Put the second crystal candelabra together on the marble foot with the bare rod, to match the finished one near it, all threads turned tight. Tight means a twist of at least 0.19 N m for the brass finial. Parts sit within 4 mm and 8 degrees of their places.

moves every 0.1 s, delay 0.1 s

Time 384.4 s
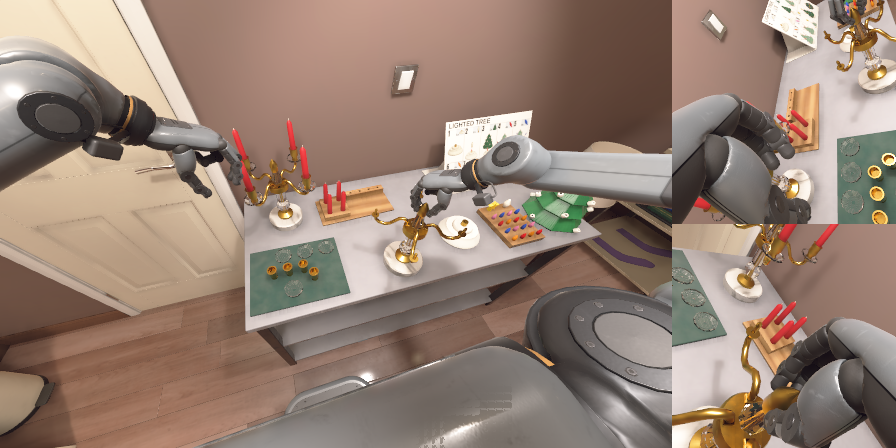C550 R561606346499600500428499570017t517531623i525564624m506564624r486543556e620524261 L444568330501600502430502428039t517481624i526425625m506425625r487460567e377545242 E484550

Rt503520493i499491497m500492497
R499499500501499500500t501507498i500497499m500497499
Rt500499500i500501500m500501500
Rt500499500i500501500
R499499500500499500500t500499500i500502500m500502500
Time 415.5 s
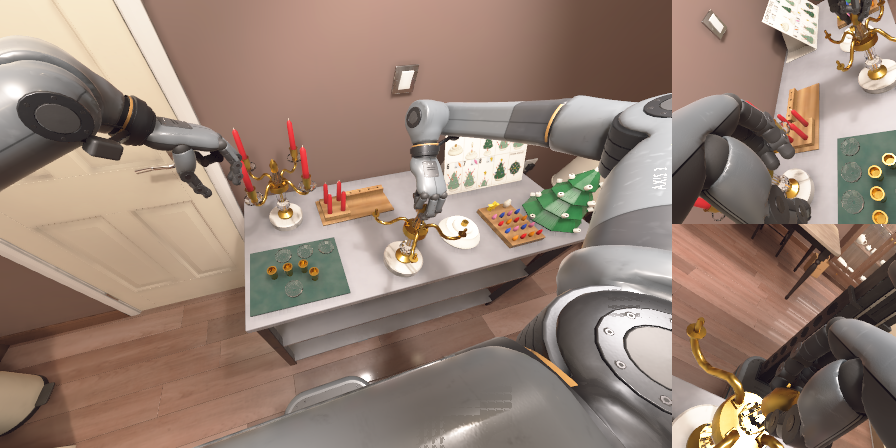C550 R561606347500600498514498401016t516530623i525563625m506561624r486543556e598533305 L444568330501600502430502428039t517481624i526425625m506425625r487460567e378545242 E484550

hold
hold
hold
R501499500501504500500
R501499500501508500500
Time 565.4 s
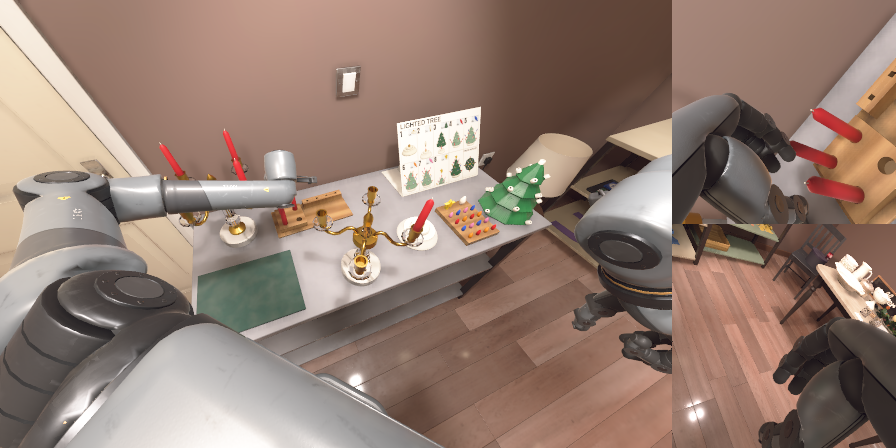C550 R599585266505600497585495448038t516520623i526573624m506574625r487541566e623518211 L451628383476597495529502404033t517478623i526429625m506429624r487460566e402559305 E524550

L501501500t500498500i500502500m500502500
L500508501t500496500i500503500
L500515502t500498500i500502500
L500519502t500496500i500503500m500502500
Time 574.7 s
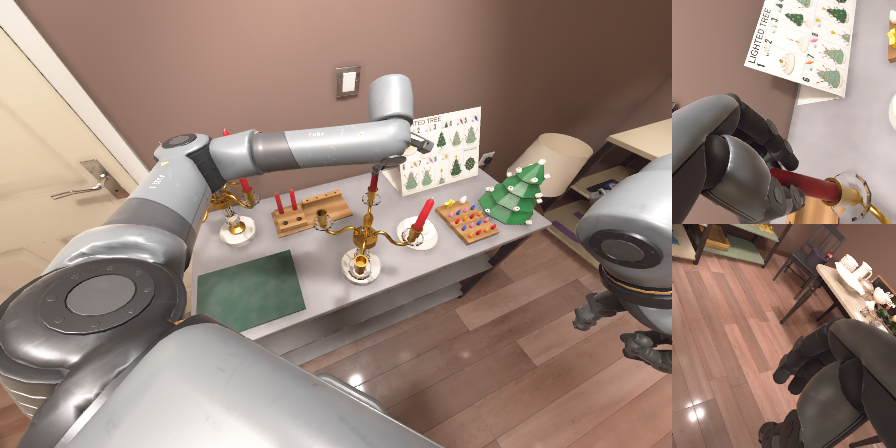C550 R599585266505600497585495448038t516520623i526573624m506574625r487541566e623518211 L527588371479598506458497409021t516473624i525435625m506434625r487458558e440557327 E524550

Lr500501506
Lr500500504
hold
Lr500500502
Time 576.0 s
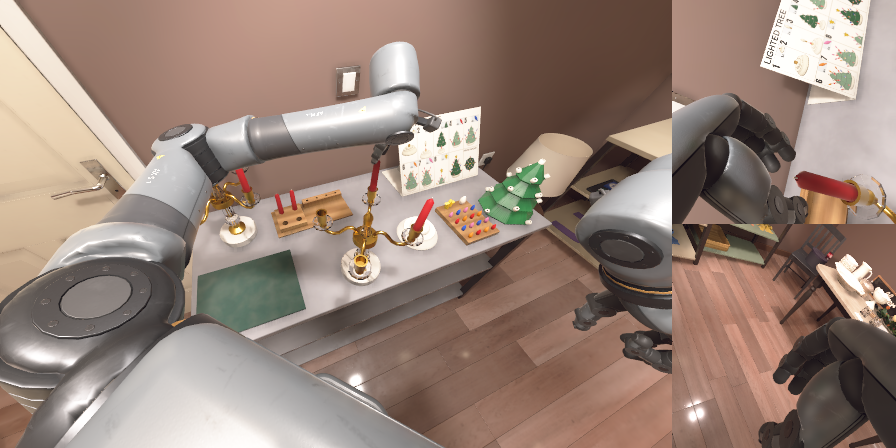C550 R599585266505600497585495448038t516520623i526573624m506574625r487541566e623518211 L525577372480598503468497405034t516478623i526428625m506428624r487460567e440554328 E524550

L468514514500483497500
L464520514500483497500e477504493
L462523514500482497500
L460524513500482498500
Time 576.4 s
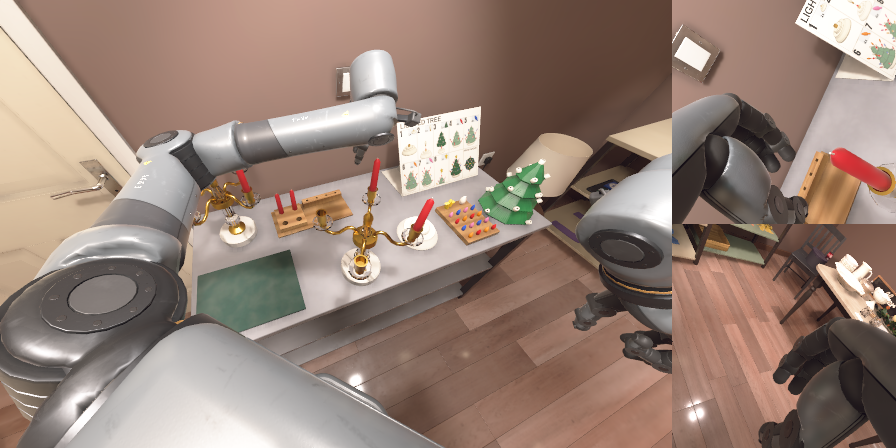C550 R599585266505600497585495448038t516520623i526573624m506574625r487541566e623518211 L511584377484599499494498400034t516478623i526428625m506428624r487460567e431556324 E524550

L458525513501482498500
L458526513501482498500
L456527513501482497500
L456527512501482497500
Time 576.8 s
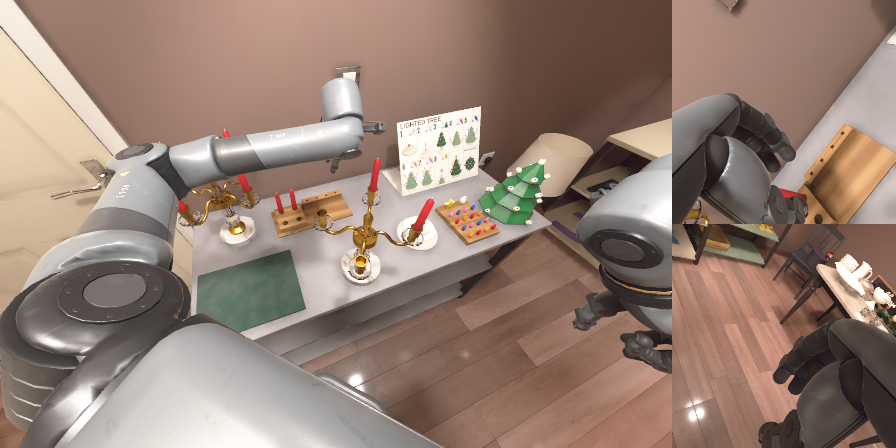C550 R599585266505600497585495448038t516520623i526573624m506574625r487541566e623518211 L492595382489599496521499402034t516478623i526428625m506428624r487460567e421560319 E524550

L456527511501482498500e478502486
L456526511502482498500e482500488
L457526511502482498500
L457526510501482498500
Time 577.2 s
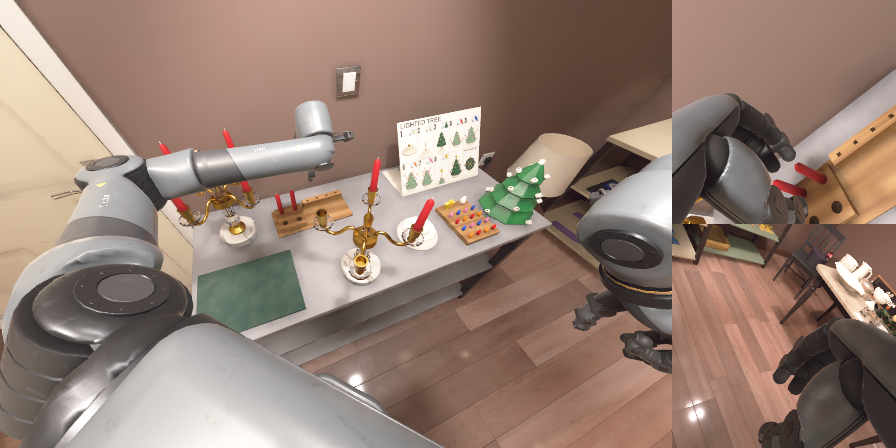C550 R599585266505600497585495448038t516520623i526573624m506574625r487541566e623518211 L473607387494600496547500412034t516478623i526428625m506428624r487460567e412561313 E524550

L458525509502483499500
L459525509502482499500
L462525509502482499500
L466524508502482499500
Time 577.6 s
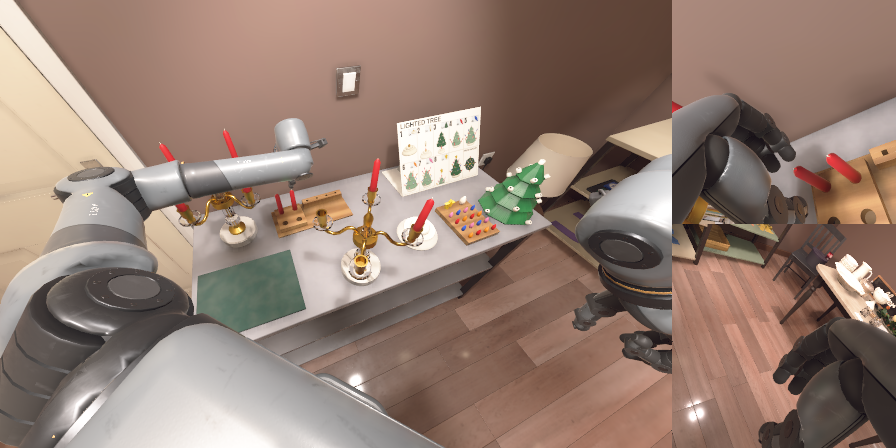C550 R599585266505600497585495448038t516520623i526573624m506574625r487541566e623518211 L455618391497600498569500427034t516478623i526428625m506428624r487460567e408563310 E524550

L473523507503483499500e500507498
L483520506502486499500e504506502
L491515505502490500500
L496507502501495500500
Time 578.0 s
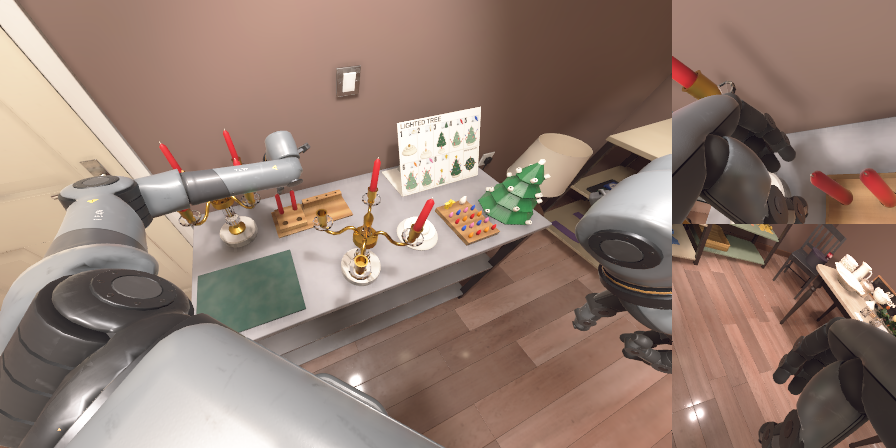C550 R599585266505600497585494448038t516520623i526573624m506574625r487541566e623518211 L444627394499600500584501445034t516478623i526428625m506428624r487460567e410566310 E524550

hold
hold
hold
L502507505i500501500
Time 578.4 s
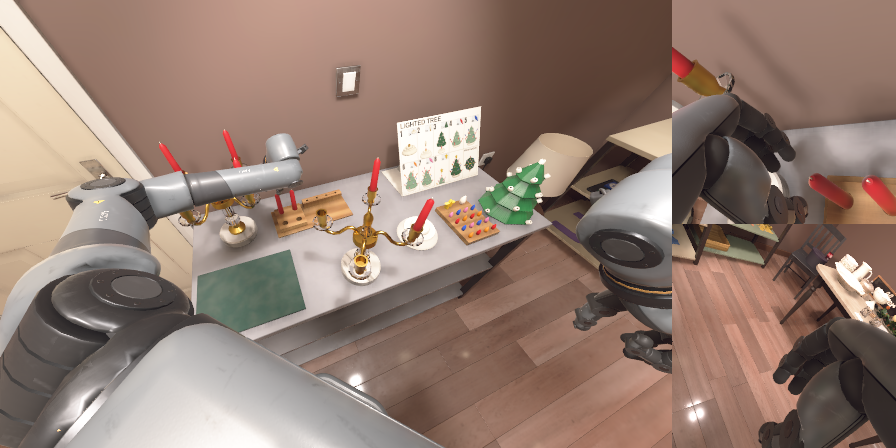C550 R599585266505600497585495448038t516520623i526573624m506574625r487541566e623518211 L444628394499600501585502447034t516478623i526428625m506428624r487460567e410567310 E524550

L503515509t501496500i500503500m500502500r500500499
L503519509t501499500r500501500
L501519506t501498500r500500499
L501518502t501492499i500505499m500504499r500500498
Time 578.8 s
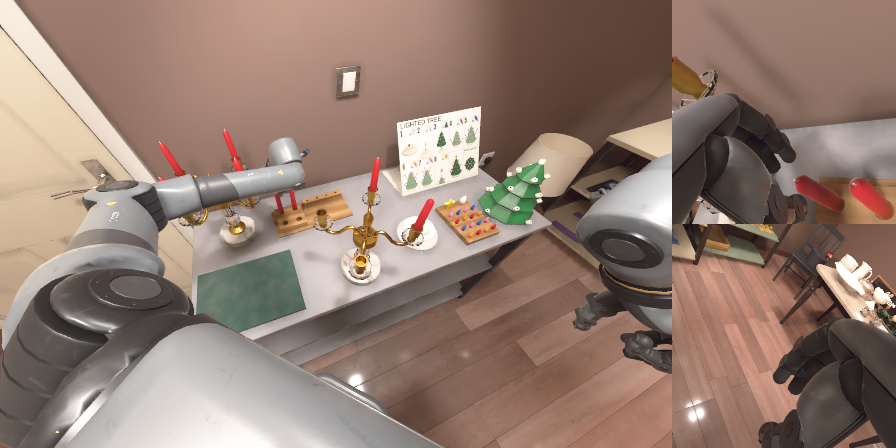C550 R599585266505600497585495448038t516520623i526573624m506574625r487541566e623518211 L444634397499600500585501447030t517477623i526431625m506430624r487460567e414571311 E524550

L500517500t500500501i500501500m500501500r500499500
L500515499t500495499i500503499m500503499r500500499
L500512500t499503501i500497501m500499501r500500501
Li500498500
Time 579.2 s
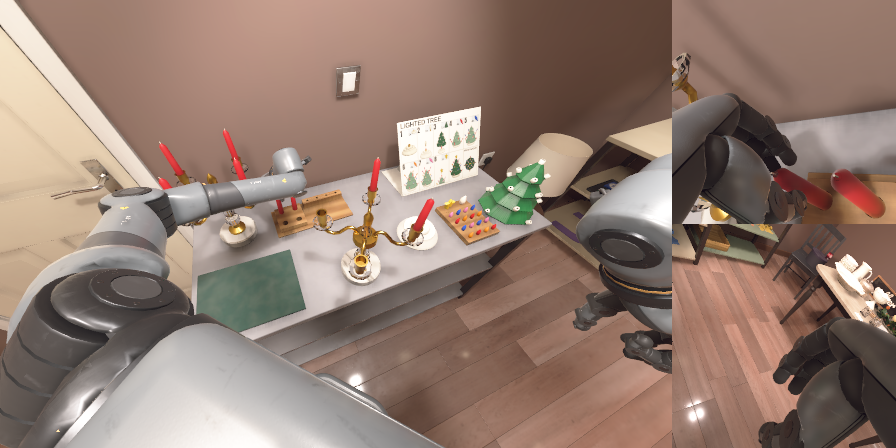C550 R599585266505600497585495448038t516520623i526573624m506574625r487541566e623518211 L444641397498600501585502447023t517473623i525434624m506432624r487459566e415574311 E524550

L500502500r500500501
Li500499500
hold
Lt500496500i500502500m500503500
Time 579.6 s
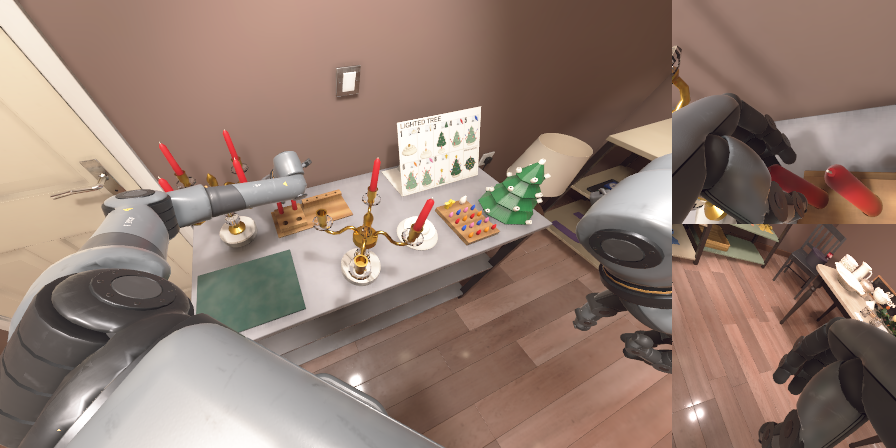C550 R599585266505600497585495448038t516520623i526573624m506574625r487541566e623518211 L444642398498600501585502447028t517475624i526431625m506431625r487460566e415574311 E524550

Lt500494500i500505500m500506500
Lt500494500
Lt500495500i500505500m500506500
Lt500495500i500505500m500506500
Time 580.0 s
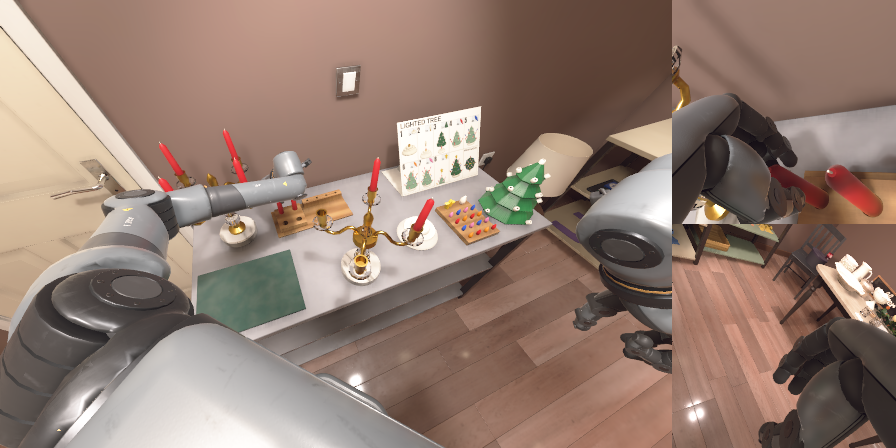C550 R599585266505600497585495448038t516520623i526573624m506574625r487541566e623518211 L444642397498600501585502447016t517469624i525436625m506437625r487460566e415574311 E524550

Lt500495500i500505500m500506500
Lt500499500i500505500m500501500
Lt500500499i499505500m500500499
Lt500495498i500502499m500504498
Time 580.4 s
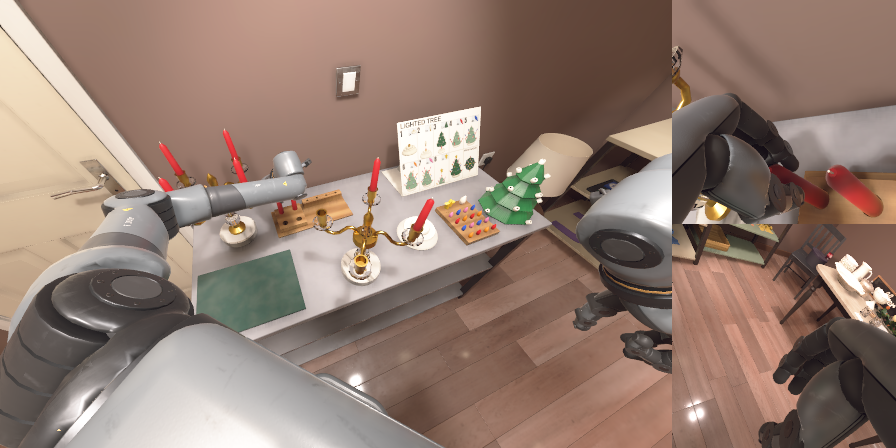C550 R599585266505600497585495448038t516520623i526573624m506574625r487541566e623518211 L444642398498600501585502447012t517469624i525441625m506440625r487460566e415574311 E524550

Lt501488497i500503499m500507498r500500499
Lt502484496i500504498m500508497r500500497
hold
Lt501487496r500500497
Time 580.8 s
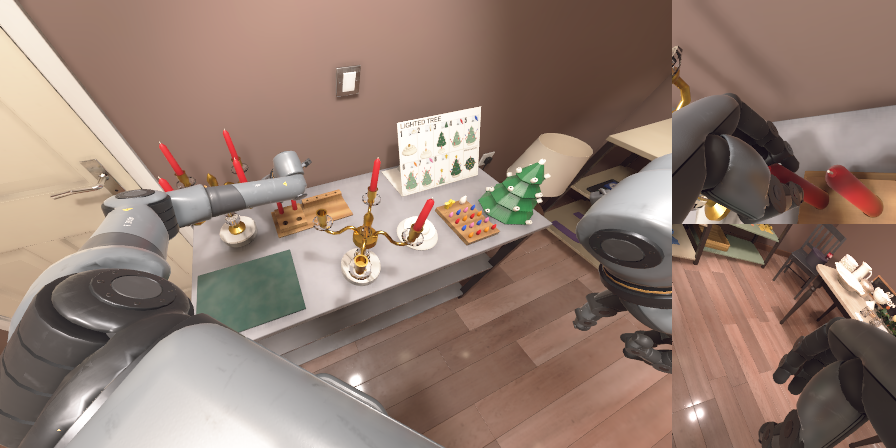C550 R599585266505600497585495448038t516520623i526573624m506574625r487541566e623518211 L444642397498600501585502447009t517466624i525441625m506441625r487459564e415574311 E524550

Li500505498r500500497
hold
L500499500r500500497
L500496500
L500492500r500500497
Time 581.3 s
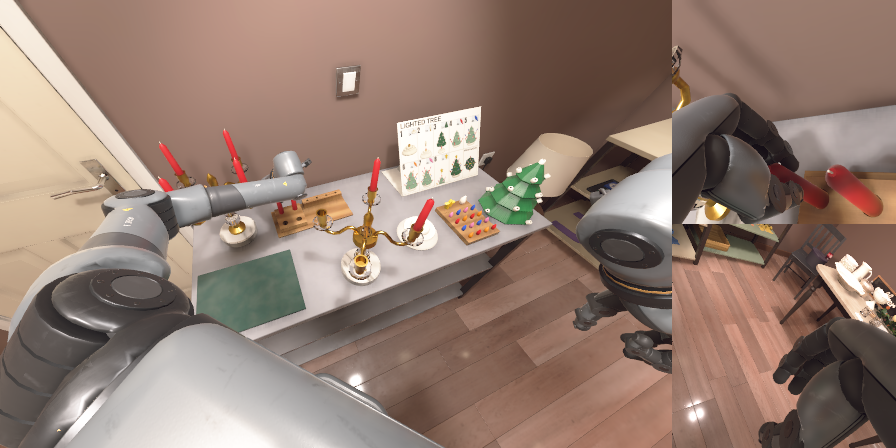C550 R599585266505600497585494448038t516520623i526573624m506574625r487541566e623518211 L444642397498600501585502447009t517466624i525441624m506441625r487459560e415574311 E524550

L500486500
L501482500
L500479499500502500500r500499499
L501479498500506500500
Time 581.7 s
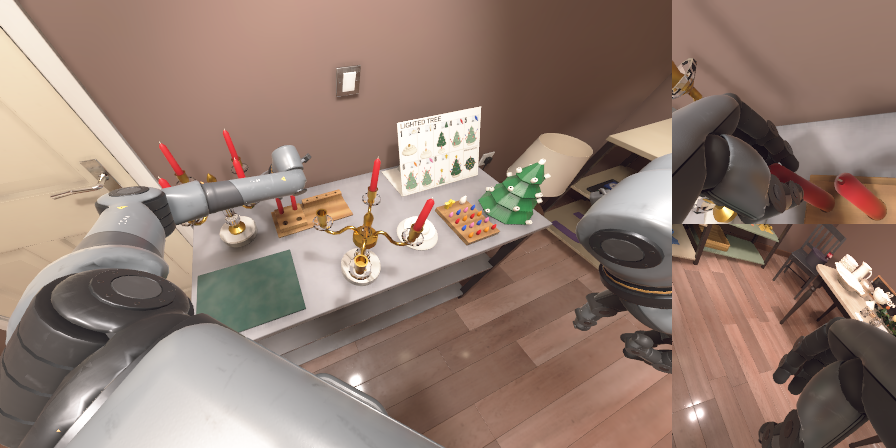C550 R599585266505600497585494448038t516520623i526573624m506574625r487541566e623518211 L445636397499600501585502447009t517466624i525441624m506441625r487459558e413571311 E524550

L505481495500511500500e488485496
L509483492500515500500r500499499
L512483489501517500500
L514483487501518500500
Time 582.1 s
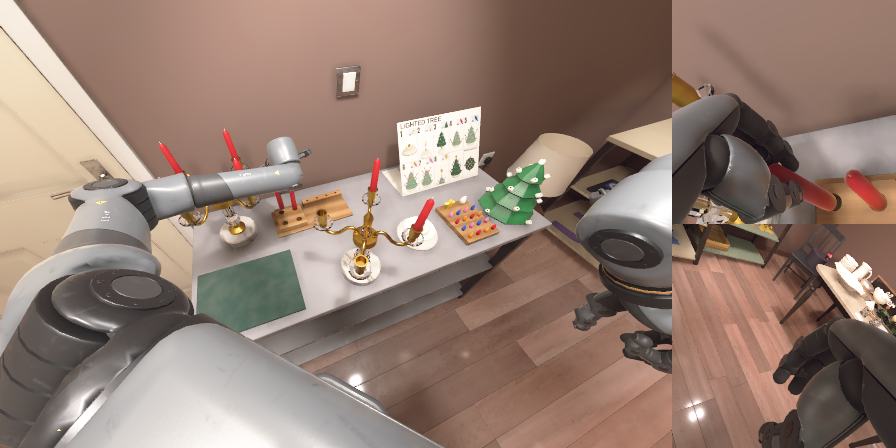C550 R599585266505600497585494448038t516520623i526573624m506574625r487541566e623518211 L447628395498600502573502432009t517466624i525441624m506441625r487458557e407565308 E524550

L515483485500518501500i500506498
L516483485500518500500t501486496m500508497r500499500
L516484485500518500500
L517484484500518500500i499507498
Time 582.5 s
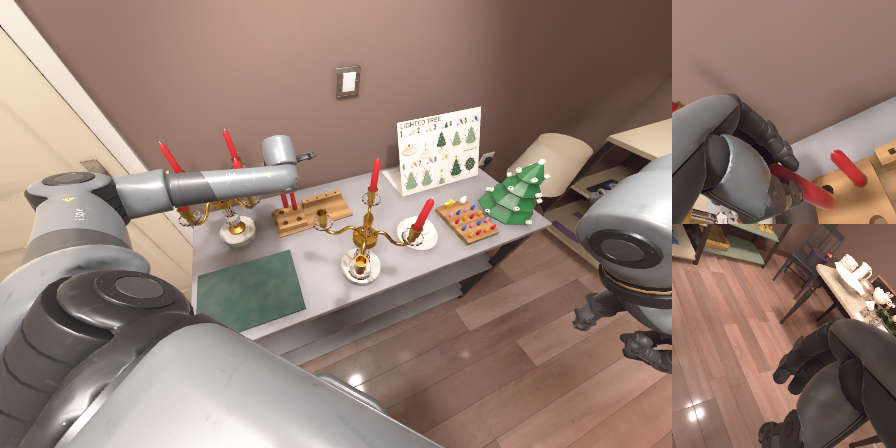C550 R599585266505600497585494448038t516520623i526573624m506574625r487541566e623518211 L454620389498600503552503415009t517466624i525441624m506441625r486457557e402558304 E524550

L516484484500517500500
L515484485501518500500t501485495m500509496
L515484486501518500500t501486496i500506498
L514484486500518499500t501487496m500508497
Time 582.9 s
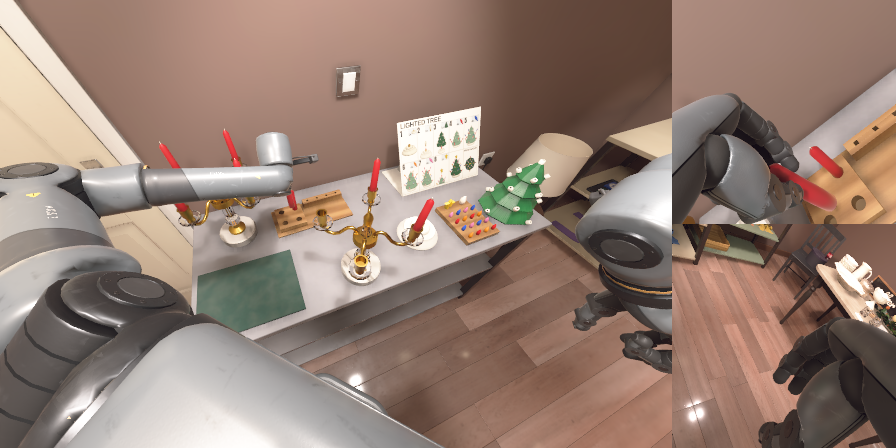C550 R599585266505600497585494448038t516520623i526573624m506574625r487541566e623518211 L462614383498600505527505404009t517466624i525441625m506441625r486457557e398551300 E524550

L513485486500518499500
L513485486500518500500t501486496
L512485486500517500500m500509496
L512485487500518499500t501485495i499507498
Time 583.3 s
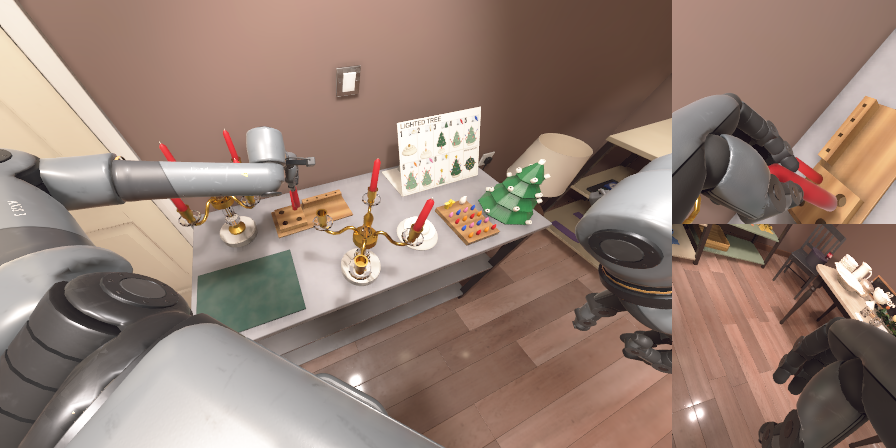C550 R599585266505600497585494448038t516520623i526573624m506574625r487541566e623518211 L468607377500600505500505400009t517466624i525441625m506441625r486457557e395543296 E524550

L511485488501518499500t501484495
L510486488501518500500t501483494
L510486488500518500500
L509486489500518499500i499507497m500510495
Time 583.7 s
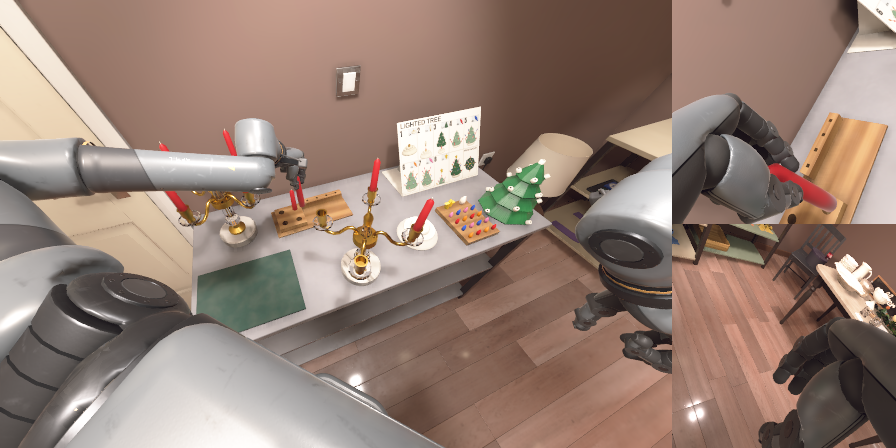C550 R599585266505600497585494448038t516520623i526573624m506574625r487541566e623518211 L473601372501600506473506404008t516466624i525441625m506441625r486457557e394534292 E524550

L509486490500518499500
L508487490500517499500
L508487490500518499500
L507487490500518500500
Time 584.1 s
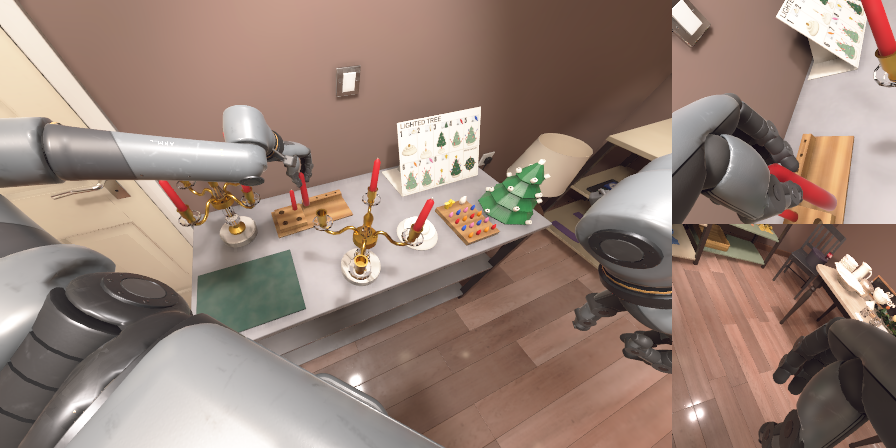C550 R599585266505600497585494448038t516520623i526573624m506574625r487541566e623518211 L477595367504600506448507415008t516466624i525441624m506441625r486457557e394526288 E524550

L507488491500518500500
L506488491500518499500
L506488492500518499500
L506489492500518500500
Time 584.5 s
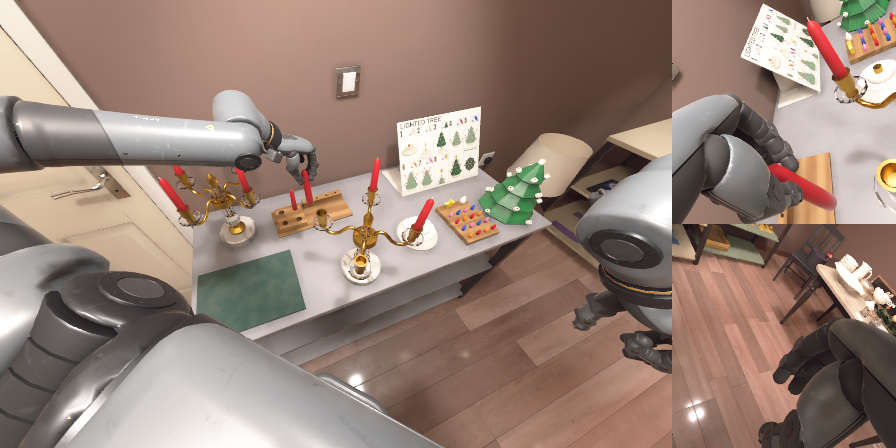C550 R599585266505600497585494448038t516520623i526573624m506574625r487541566e623518211 L480589363506600505427508432008t516466624i525441624m506441625r486457557e395523286 E524550

L506490491500518500500
L506489491500518500500
L506490491500519499500
L506491491500518499500
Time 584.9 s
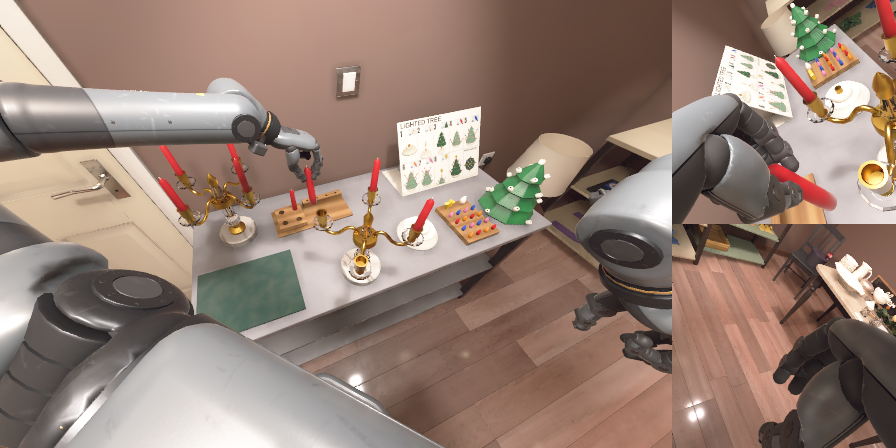C550 R599585266505600497585495448038t516520623i526573624m506574625r487541566e623518211 L483584360507600504412508454008t516466624i525441624m506441625r486457557e395524287 E524550

L506491491500518499500
L506492491500518500500
L507493490500519500500t503484495
L508494489500518499500
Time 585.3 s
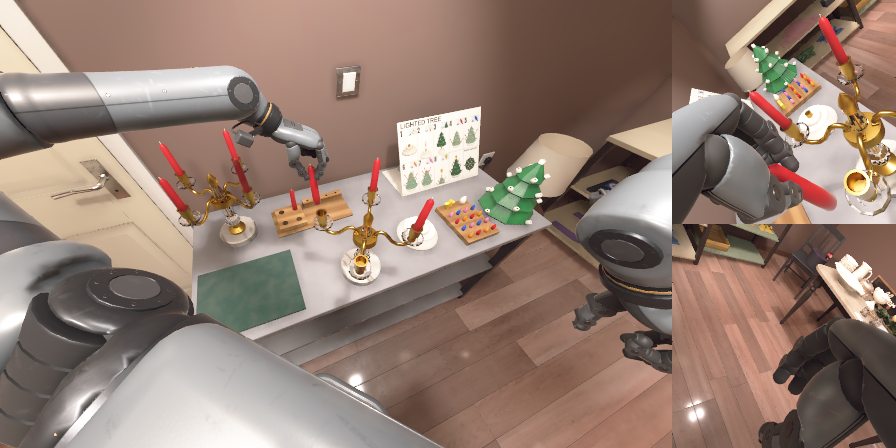C550 R599585266505600497585495448038t516520623i526573624m506574625r487541566e623518211 L486581356509600502403509479008t516466624i525441624m506441625r486457557e395528291 E524550

L509495488500517499500e504508511
L508497489500514500500
L505499493499508500500t501486496m500508497
Lt501488496i500505498m500507497
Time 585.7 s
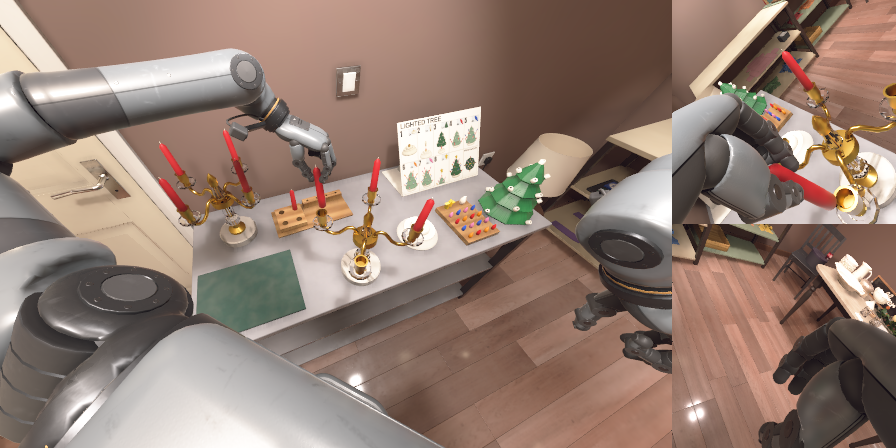C550 R599585266505600497585495448038t516520623i526573624m506574625r487541566e623518211 L490579351510600500401510502008t517466624i525441624m506441625r486457557e397531295 E524550

hold
hold
L500500498
L500501496501500501500
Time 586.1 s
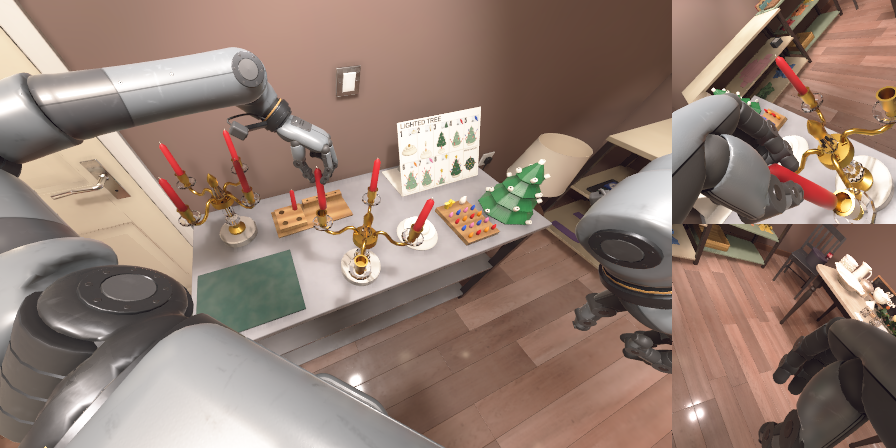C550 R599585266505600497585494448038t516520623i526573624m506574625r487541566e623518211 L490579350510599499401510503009t517466624i525441624m506441625r486457557e397531295 E524550

L500501495502500502500
L500501495502500503500
L500501495
L500501495501500502500
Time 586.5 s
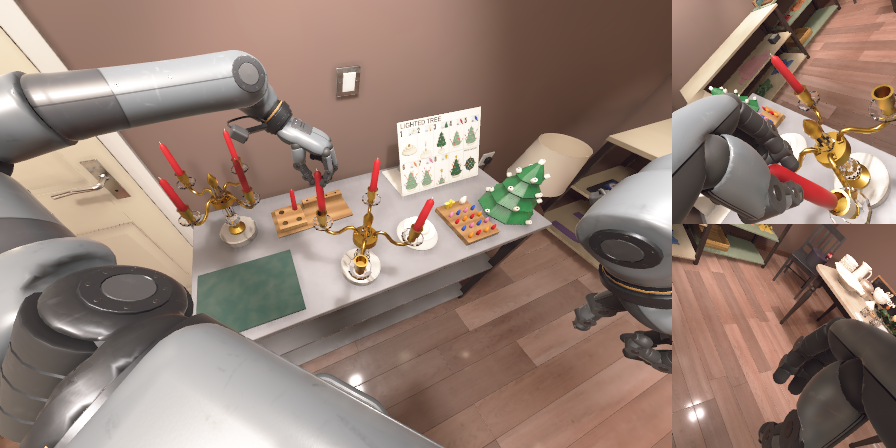C550 R599585266505600497585495448038t516520623i526573624m506574625r487541566e623518211 L490580349507600501400507503009t517466624i525441624m506441625r486457557e396530294 E524550

L500502496501500502500
L500502497
L500503498500500501500
L500503499
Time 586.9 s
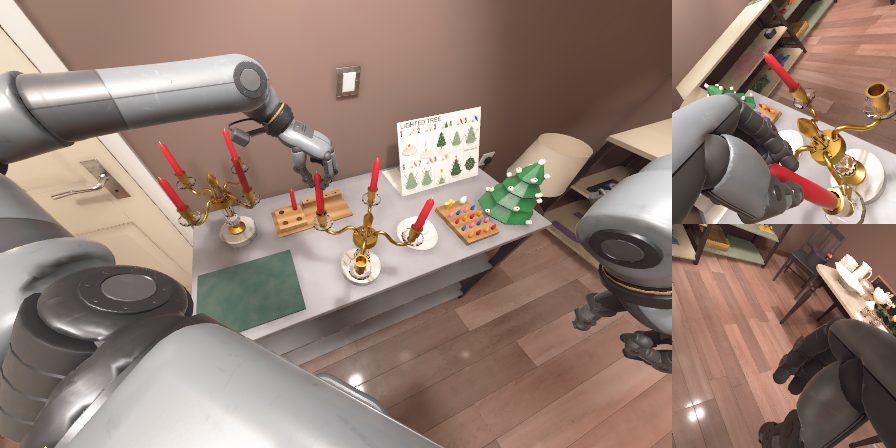C550 R599585266505600497585494448038t516520623i526573624m506574625r487541566e623518211 L490581347505600502400505503009t517466624i525441624m506441625r486457557e396529293 E524550

L500503500
L500504500
L500505500
L500505499
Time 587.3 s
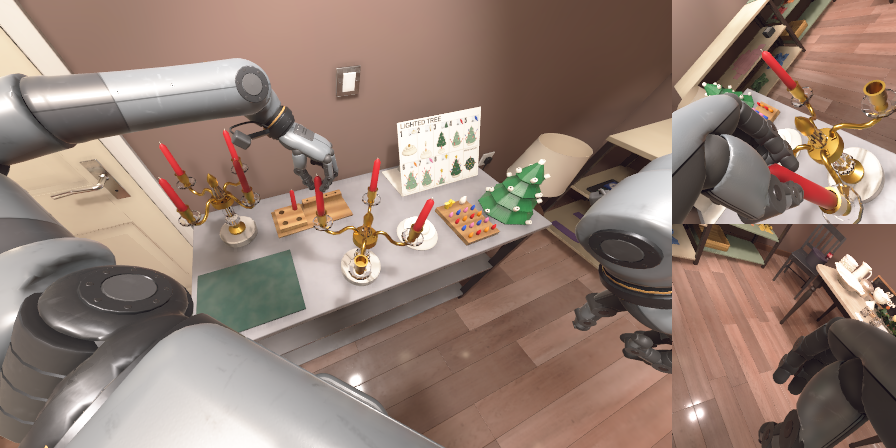C550 R599585266505600497585495448038t516520623i526573624m506574625r487541566e623518211 L490582347504600502400504503009t517466624i525441624m506441625r486457557e396530294 E524550

L500505499
L500505500
L500504500
L500504500
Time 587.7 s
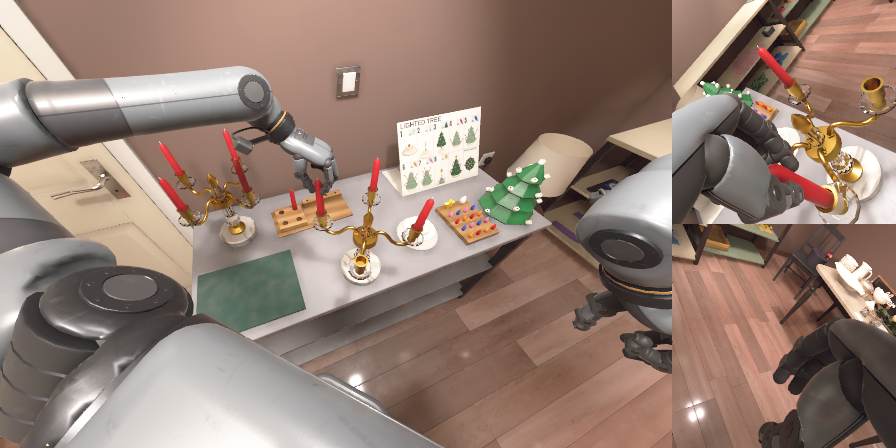C550 R599585266505600497585495448038t516520623i526573624m506574625r487541566e623518211 L490585347504600502400504503009t517466624i525441624m506441625r486457557e396530294 E524550

L501505500
L501505500
L500504500
hold
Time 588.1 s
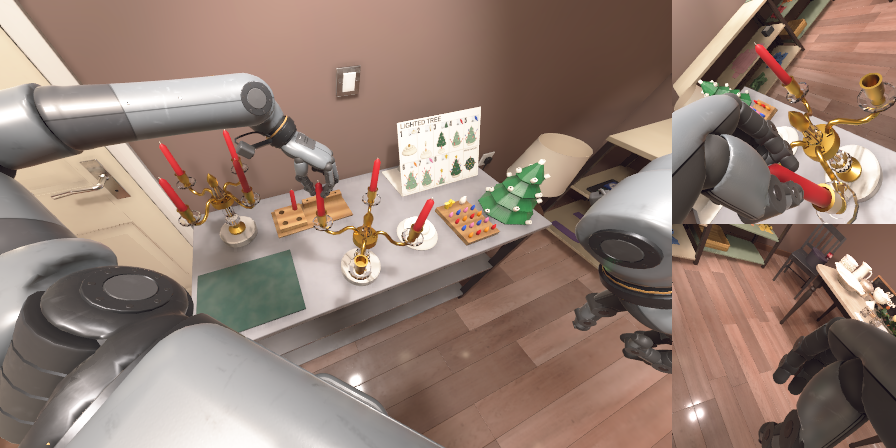C550 R599585266505600497585495448038t516520623i526573624m506574625r487541566e623518211 L490587347504600502400504503009t517466624i525441624m506441625r486457557e396531294 E524550

L500500500
Lt500487497
hold
hold
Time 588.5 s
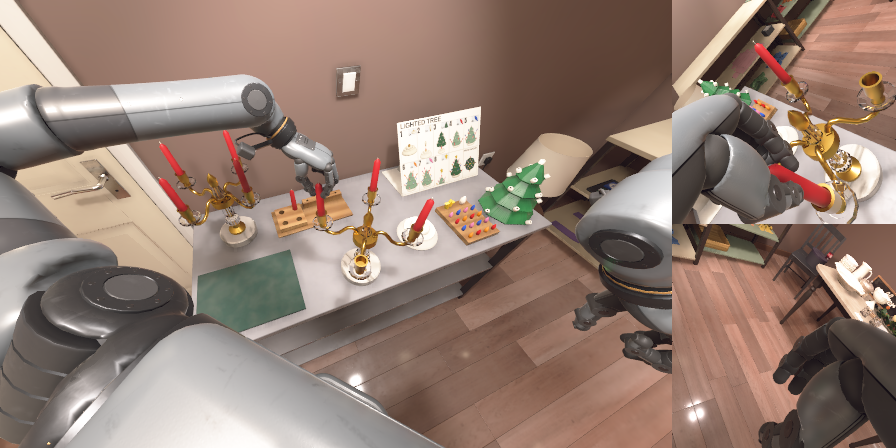C550 R599585266505600497585495448038t516520623i526573624m506574625r487541566e623518211 L490587347504600502400504503009t517466624i525441624m506441625r486457557e396531294 E524550

Lt501487496m500508497
hold
Lt501490497i500504499m500506497
L500500499t500496499i500502500m500503499
Lt500501500i500499500m500499500
L500500500t500501500m500499500
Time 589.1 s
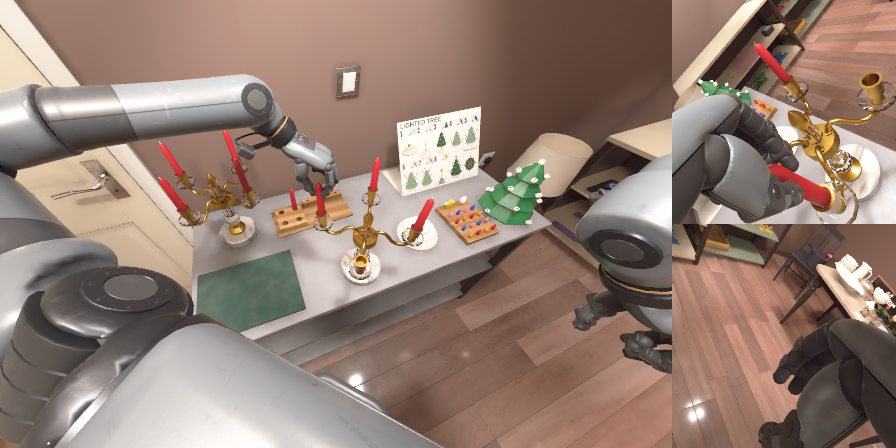C550 R599585266505600497585495448038t516520623i526573624m506574625r487541566e623518211 L490587347504600502400504503010t516467624i525440625m506440625r486457557e396531294 E524550

Lt500502500i500498500m500498500
Lt500502500i500497500m500498500
Lt500506500i501494500m500495500r500500501
Lt500510499i501489500m500490499r500501505
Lr500503507
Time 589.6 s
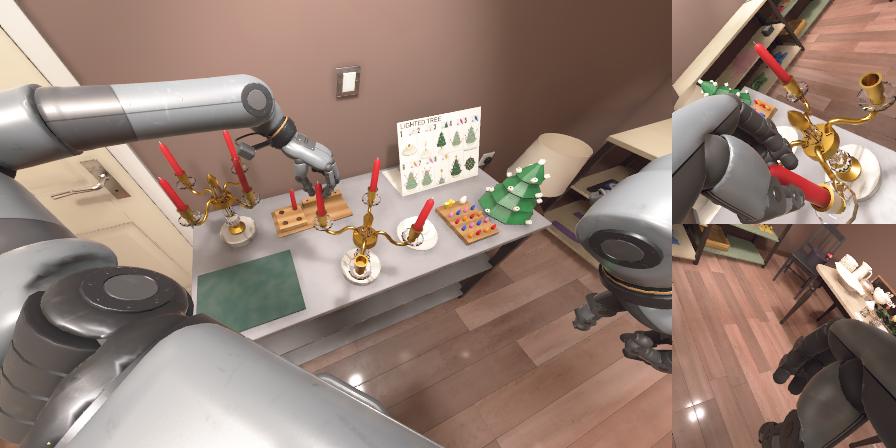C550 R599585266505600497585494448038t516520623i526573624m506574625r487541566e623518211 L490587347504600502400504503019t516472624i525436624m506436625r486457557e396531294 E524550

Li500495500r500502507
Lt500502500
Lr500500503
hold
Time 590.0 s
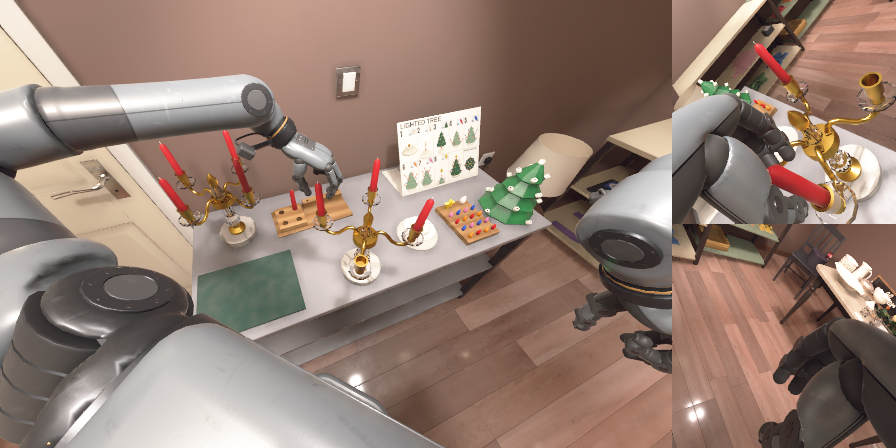C550 R599585266505600497585495448038t516520623i526573624m506574625r487541566e623518211 L490587347504600502400504503034t516479624i526428624m506428624r487459566e396531294 E524550

hold
L500499500t501499500
L500492500
L500483500
L499478500500499500500
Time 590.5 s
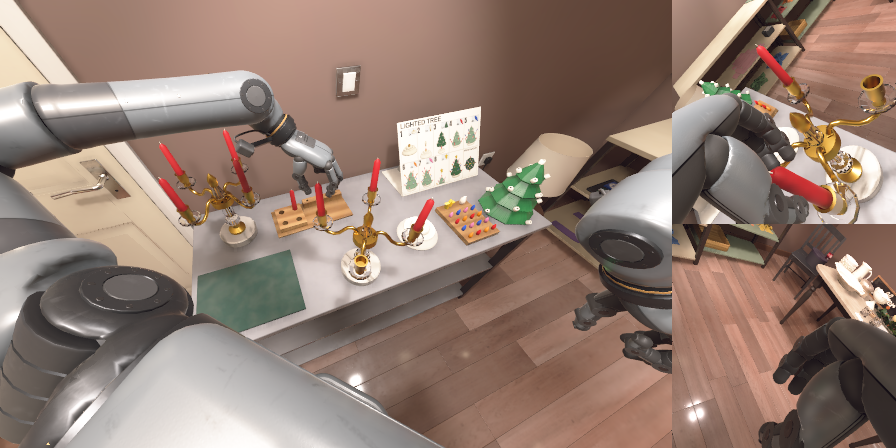C550 R599585266505600497585494448038t516520623i526573624m506574625r487541566e623518211 L490583347504600502400504503033t517478624i526428624m506428624r487459566e396530294 E524550

L499477500500497500500
L499483504500492500500
L499490507500486500500
L499498512500482500500
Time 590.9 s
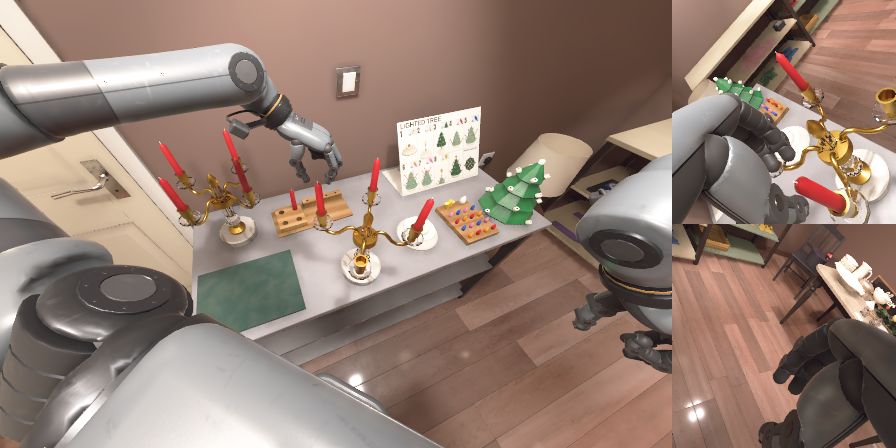C550 R599585266505600497585495448038t516520623i526573624m506574625r487541566e623518211 L490576349504600503400504491033t517478624i526428624m506428624r487459566e396527291 E524550

L499503515500481500500
L499508518500481501500
L499511520500481501500
L500513521500481500500
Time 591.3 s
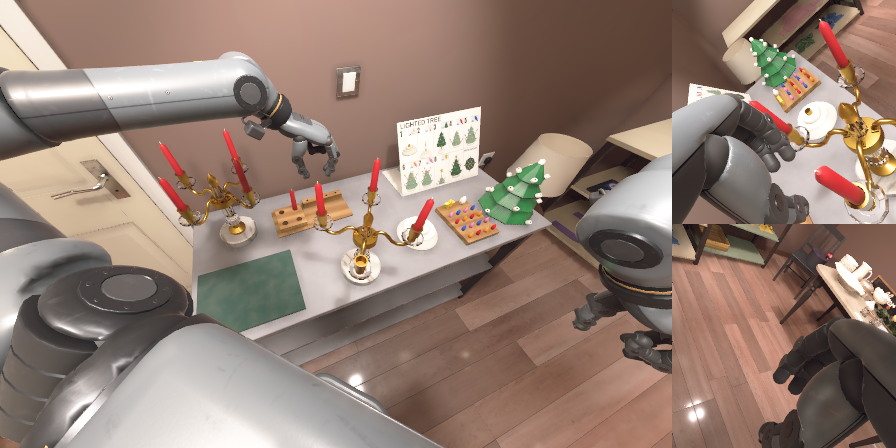C550 R599585266505600497585495448038t516520623i526573624m506574625r487541566e623518211 L489579356503600503407503463033t517478624i526428624m506428624r487459566e396528292 E524550

L500515521500482500500
L500515522500482500500
L500517523501481500500
L499518523501481500500
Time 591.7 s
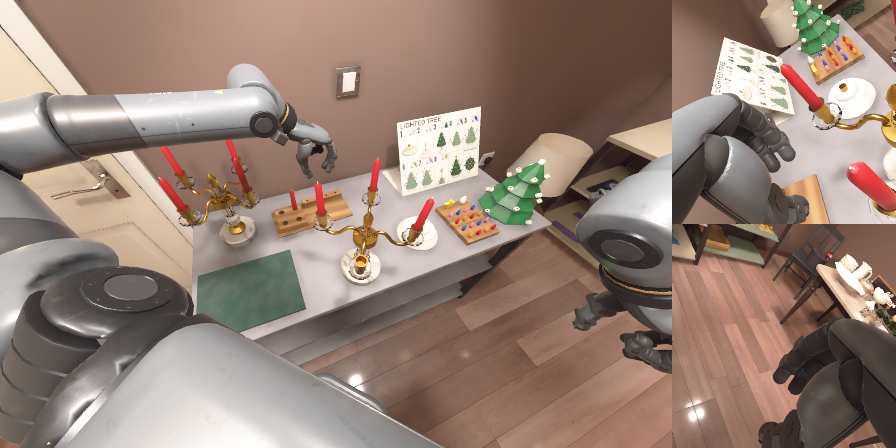C550 R599585266505600497585495448038t516520623i526573624m506574625r487541566e623518211 L488585366502600503421503439033t517478624i526428624m506428624r487459566e397534296 E524550

L498519523500481500500
L496519523500481500500
L495519523501482500500
L492520522501482500500
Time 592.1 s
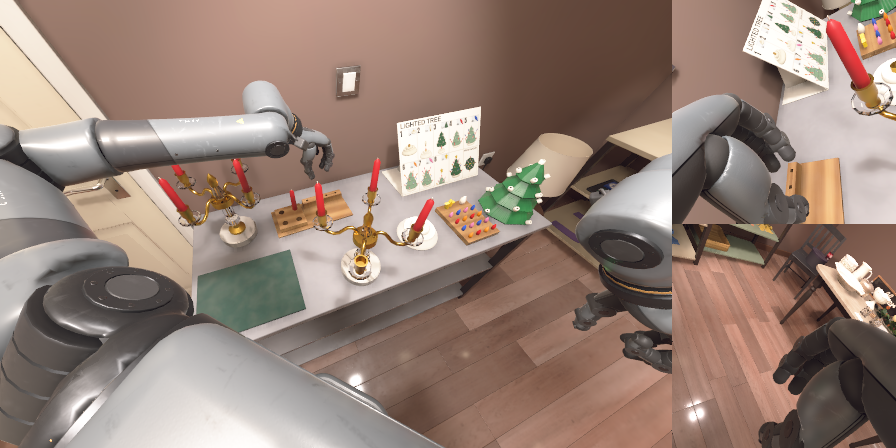C550 R599585266505600497585495448038t516520623i526573624m506574625r487541566e623518211 L487594376501600503441503419033t517478624i526428624m506428624r487459566e399542301 E524550

L491521522500481500500
L488522522500481500500
L486522522500481500500
L483522521500481500500
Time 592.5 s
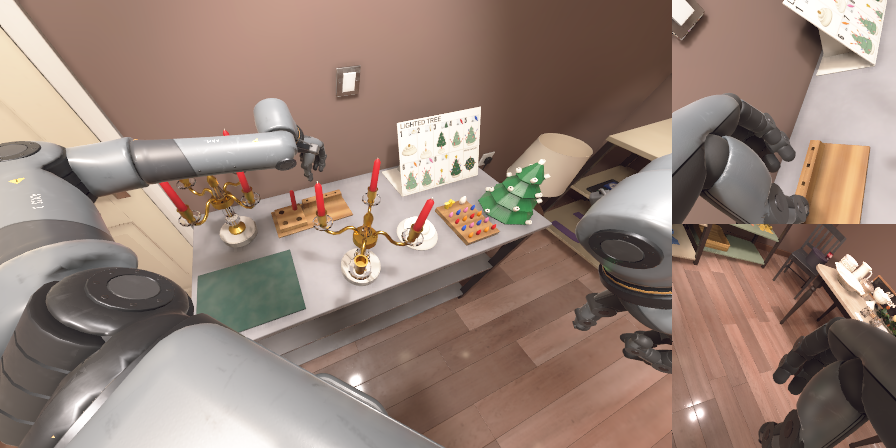C550 R599585266505600497585495448038t516520623i526573624m506574625r487541566e623518211 L481603385501600502466502406033t517478624i526428624m506428624r487459566e401550305 E524550

L481522520500481500500
L478523518500482500500
L475523517500482500500
L472523516500481500500e503509502
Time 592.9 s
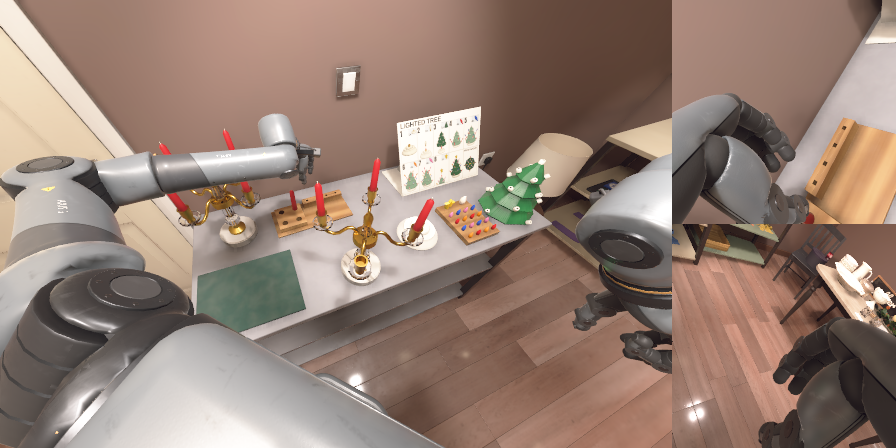C550 R599585266505600497585495448038t516520623i526573624m506574625r487541566e623518211 L471613393500600502494502400033t517478624i526428624m506428624r487459566e403556306 E524550

L470524515500481500500e502508501
L470523514500482500500
L471523512500482500500
L477521509500483501500
